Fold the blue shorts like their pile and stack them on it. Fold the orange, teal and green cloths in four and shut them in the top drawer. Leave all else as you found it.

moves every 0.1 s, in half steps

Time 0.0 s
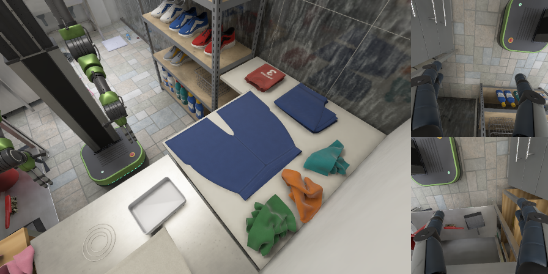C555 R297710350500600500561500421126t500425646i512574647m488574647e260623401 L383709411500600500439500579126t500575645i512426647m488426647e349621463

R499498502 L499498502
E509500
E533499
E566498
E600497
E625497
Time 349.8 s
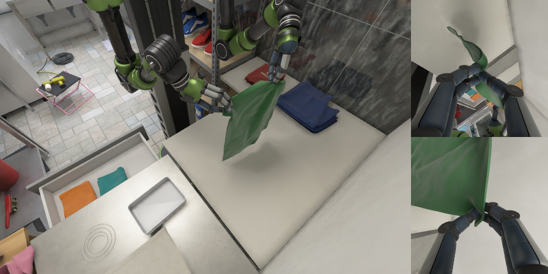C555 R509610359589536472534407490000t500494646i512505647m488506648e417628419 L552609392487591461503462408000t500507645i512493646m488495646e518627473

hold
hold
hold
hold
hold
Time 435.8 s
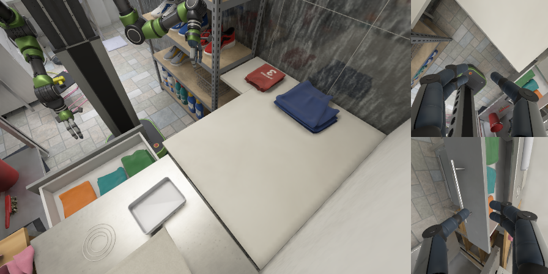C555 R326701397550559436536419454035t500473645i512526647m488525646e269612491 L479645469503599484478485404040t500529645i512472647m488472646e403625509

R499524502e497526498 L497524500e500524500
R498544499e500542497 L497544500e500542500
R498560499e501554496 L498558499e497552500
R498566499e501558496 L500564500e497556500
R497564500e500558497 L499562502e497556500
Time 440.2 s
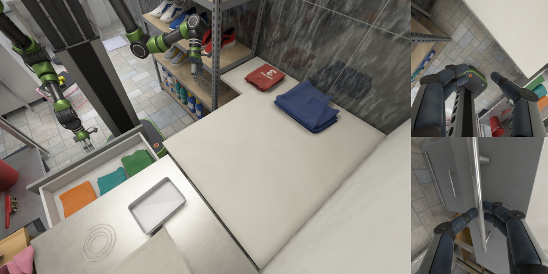C555 R334730387554547430529412463005t500490646i512512647m488513647e273639480 L479665469503599484478485404040t500529645i512472647m488472646e403645509

Rt500504498i500495498m500497499
Rt500513493i500487495m500491496
Rt500522488i500481491m500484492
Rt500524486i500480490m500483491
Rt500522487i500482491m500484492
Rt500520489i500486493m500487494 L498498503
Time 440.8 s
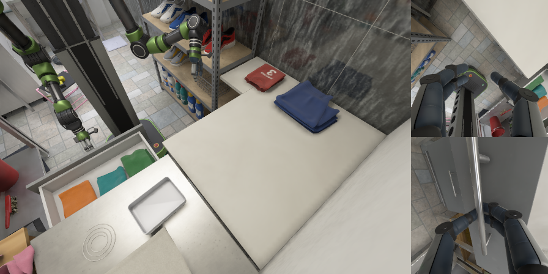C555 R335731387554548431529412462000t500495642i512503644m488505643e273639479 L479665469503599485478486404040t500529645i512472647m488472646e403645509

Rt500518490i500489495m500491496
hold
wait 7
R498492499
R502492494
R507492488
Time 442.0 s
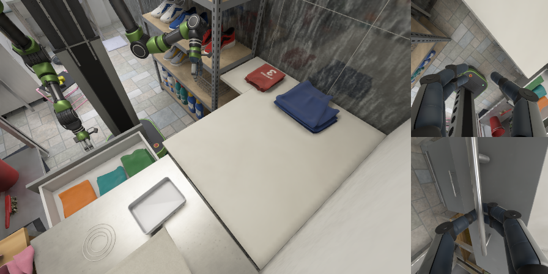C555 R335731387554548431529412462000t500495643i512503644m488504643e273639479 L479665469503599485478486404040t500529645i512472647m488472646e403645509

R513492483t500519489i500488493m500491496
R518492476t500519490m500491496
R522494471t500519489i500489494
R527494465m500491496
R532494459
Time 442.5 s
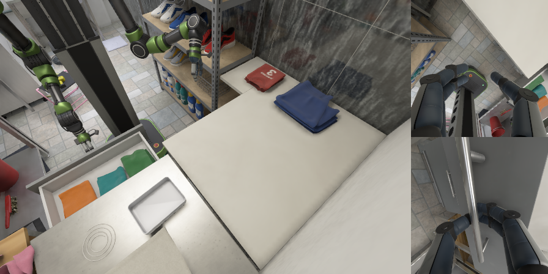C555 R338731383554547430529412463000t500497642i512501643m488502643e274641476 L479665469503599484478485404040t500529645i512472647m488472646e403645509

R535494454t500518490
R540496448
R544496443
R546496440
R549494436
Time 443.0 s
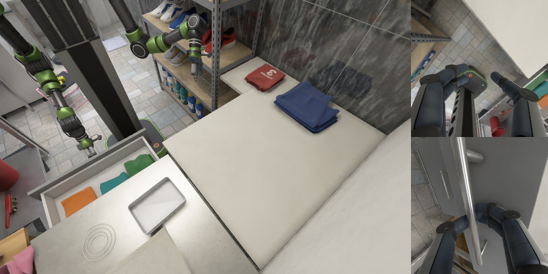C555 R345731373554547430529412463000t500497642i512501643m488502643e279644467 L479665469503599484478485404040t500529645i512472647m488472646e403645509

R551494433
R554494430
R555496429
R556496427
R555496429
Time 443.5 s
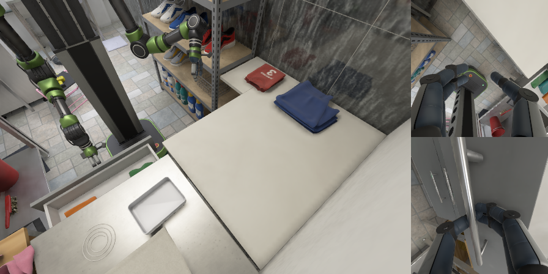C555 R355731361554547430529412463000t500497642i512501643m488502643e287647455 L479665469503599485478486404040t500529645i512472647m488472646e403645509

R555494429
R554494430
R552494432
R550494435
R547494438
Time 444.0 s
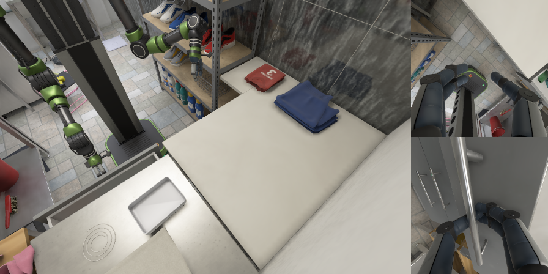C555 R366731348554547430529412463000t500497642i512501643m488502643e296648442 L479665469503599484478485404040t500529645i512472647m488472646e403645509

R544494443
R540494448
R536494452
R533494457
R529494462
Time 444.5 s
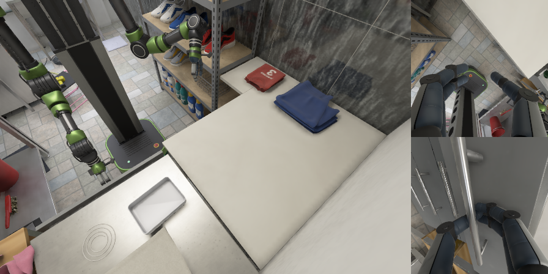C555 R373731338554547430529412463000t500497642i512501643m488502643e304646431 L479665469503599484478485404040t500529645i512472647m488472646e402645509

R526494467
R523494470
R521494473
R517494475
R513494480
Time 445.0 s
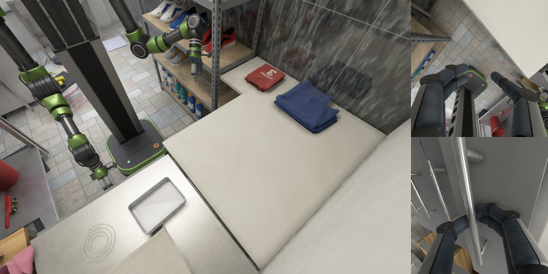C555 R378731332554547430529412463000t500497642i512501643m488502643e309644425 L479665469503599484478485404040t500529645i512472647m488472646e402645509

R511494483
hold
hold
hold
hold
R504494495
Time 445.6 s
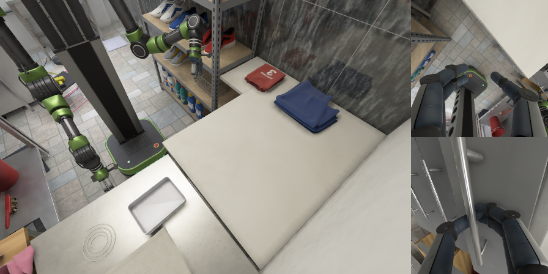C555 R379731330554547430529412463000t500497642i512501643m488502643e310644422 L479665469503599484478485404040t500529645i512472647m488472646e402645509

R506494492
R510496487
R511496483
R513496480
R513496480
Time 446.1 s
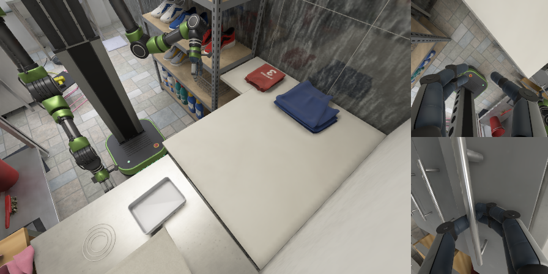C555 R381731328554547430529412463000t500498642i512501643m488502643e312642420 L479665469503599484478485404040t500529645i512472647m488472646e402645509

R516494479
R516496479
R516496479
R515496481
R515496481
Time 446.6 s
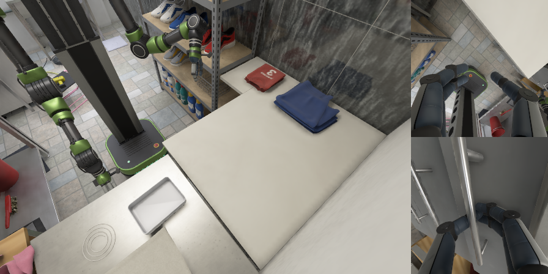C555 R384731325554547430529412463000t500498642i512501643m488502643e316640415 L479665469503599484478485404040t500529645i512472647m488472646e402645509

R512496481i500489494
R508496486m500491495
R502496494t500518489i500488494
hold
R502496497
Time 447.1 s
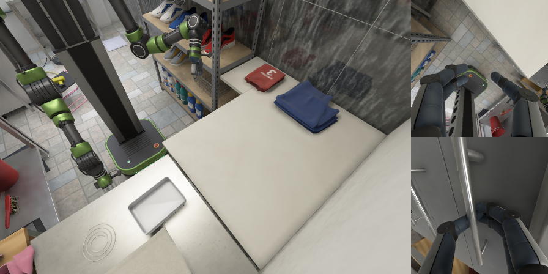C555 R386731322554547430529412463000t500498642i512501643m488502643e319637410 L479665469503599484478485404040t500529645i512472647m488472646e402645509

hold
hold
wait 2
R502496494
hold
R503496492
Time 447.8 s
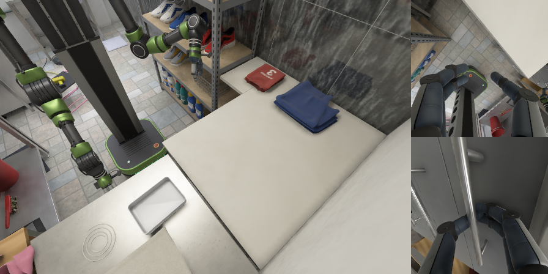C555 R386731322554547430529412463000t500498642i512501643m488502642e320637410 L479665469503599484478485404040t500529645i512472647m488472646e402645509

R504496491
hold
hold
Rt500517490
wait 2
R501498496t500513492i500493496m500494497
R498500499t500497499i500508501m500508502
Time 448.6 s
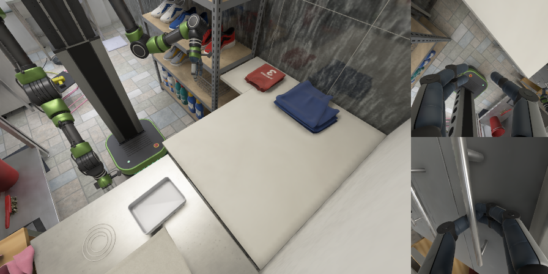C555 R386731322554547430529412463000t500498642i512501643m488502642e320637409 L479665469503599484478485404040t500529645i512472647m488472646e403645509

R497502500t500478503i500524504m500521504
R497502500t500472504i500530504m500528505
R496500502i500529505m500527505
R498494499t500486501i500526504m500527504
R501492496i500527503m500527503
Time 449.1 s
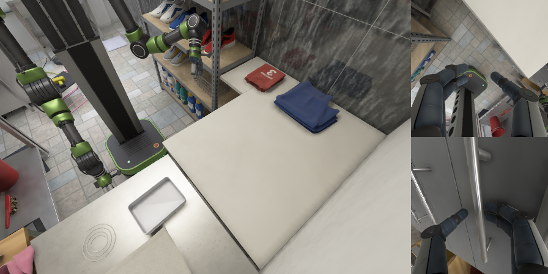C555 R384732324554548431529412462033t500470646i512519644m488519644e319638411 L479665469503599484478485404040t500529645i512472647m488472646e402645509

R504494495i500526503m500527503
R505492494i500525502m500525502
R506492492i500523502m500524502
R506490492i500522502m500523502
R506490492i500521503m500522502
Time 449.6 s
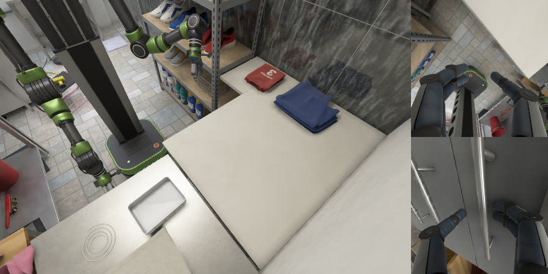C555 R383733325554548431529412462045t500468645i512530645m488530645e318638412 L479665469503599484478485404040t500529645i512472647m488472646e403645509

R505490494i500520503
R505490494i500520503m500520503
R505490494
R505490494i500517502m500516502
Ri500515502m500514502
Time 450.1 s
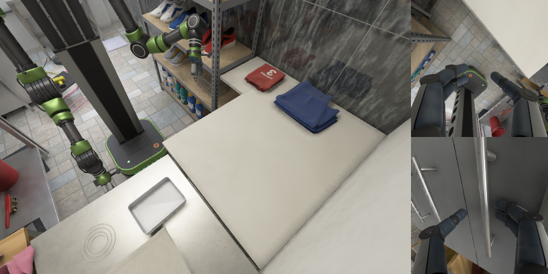C555 R382733326554548431529412462050t500468645i512535647m488536647e317639414 L479665469503599484478485404040t500529645i512472647m488472646e403645509

R506490492m500513502
R504488495i500513501m500511501
R500484500i500512501m500510501
R495480506i500510501m500509501
R490480513i500509501m500508501
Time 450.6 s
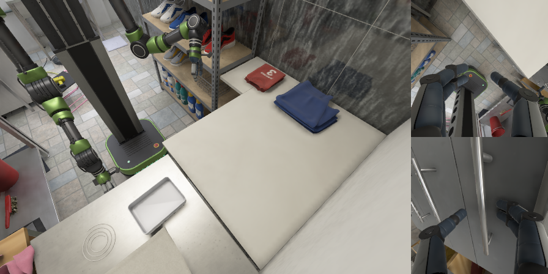C555 R382731326554547430529412463054t500468645i512539648m488539648e315641416 L479665469503599484478485404040t500529645i512472647m488472646e403645509

R485480519i500506500m500505500
R482482524i500502500m500501500
R477484527i500494499m500492499
R477484527i500489499m500489499
R479486524i500490498
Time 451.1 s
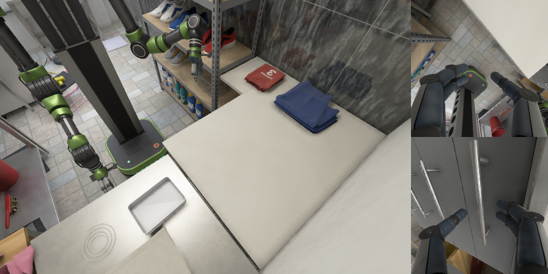C555 R379728331554547430529412463051t500468645i512536648m488535647e310644423 L479665469503599484478485404040t500529645i512472647m488472646e402645509

R485488519i500493499m500494499
R490492513
hold
hold
hold
hold
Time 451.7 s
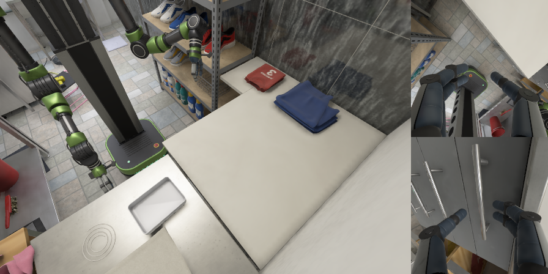C555 R377727333554547430529412463046t500468645i512531647m488531647e307645427 L479665469503599484478485404040t500529645i512472647m488472646e402645509

R494494505t500491500i500508500m500508500 Lt500509500i500491500m500491500
R490488510t500483500i500517500m500517500 Lt500518500i500483500m500483500
R485480516t500476500i500524500m500524500 Lt500525500i500476500m500475500
R482474524502500501500t500475500i500526500m500526500 Lt500527500i500473500m500473500
R478472529 Lt500520500i500479500m500479500
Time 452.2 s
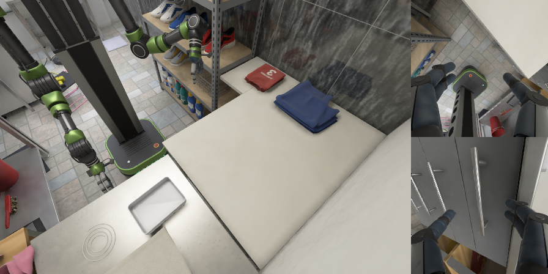C555 R375724335554548431529412462098t500442646i512557647m488557647e304646430 L479665469503599484478485404094t500556646i512445647m488445647e402645509

R477470530
R475470529502500501500i500503499m500503499
R475470529
R475468529
R475468529502500501500
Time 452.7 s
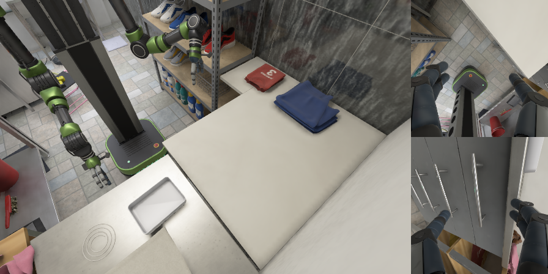C555 R371718341553549431530413461109t500436646i512563646m488563646e299647438 L479665469503599484478485404109t500564646i512437647m488437647e402645509

R475468529
R475468529
R475470529
R475470529502500501500
R478468529
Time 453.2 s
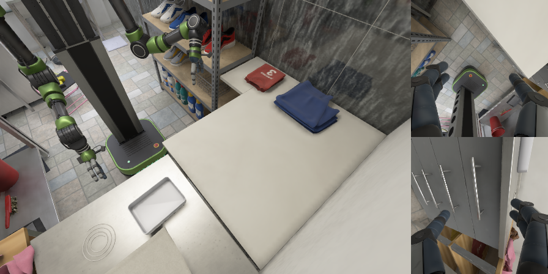C555 R366712346553550432531414460109t500436646i512563646m488563646e294648445 L479665469503599484478485404110t500564646i512437647m488437647e403645509

R477468530
R477468530502500501500
R475470529
R475470529
R475470529502500501500
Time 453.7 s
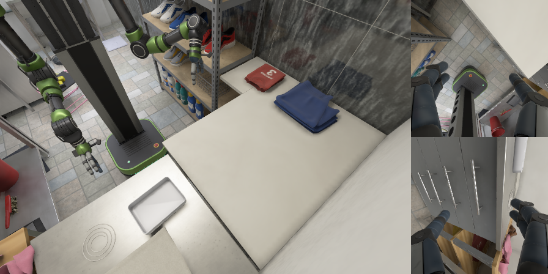C555 R362707352553551432532414460109t500436646i512563646m488563646e289647451 L479665469503599484478485404110t500564646i512437647m488437647e403645509

R475468529
R475468529
R475470529502500501500
R477470527
R479474524
